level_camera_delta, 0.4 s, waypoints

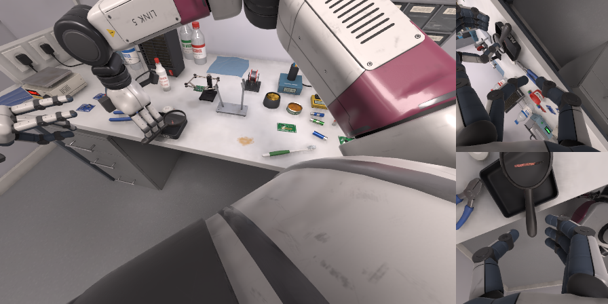R -253 336 333, -4 100 6, 84 7 -54, 44, tips 0 -32 145, 23 30 147, 0 30 147, -23 30 147. L -445 311 289, 53 67 52, -72 68 -14, 11, tips 0 15 145, 23 -102 129, 0 -14 147, -23 -102 129. Camera 422, 0 82 57, 100 0 0

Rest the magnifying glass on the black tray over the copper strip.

R516441489518500527501t500500500i500499500m500500500r500501500 L500500500500500500501t500500500i500501501m500501500r500501501
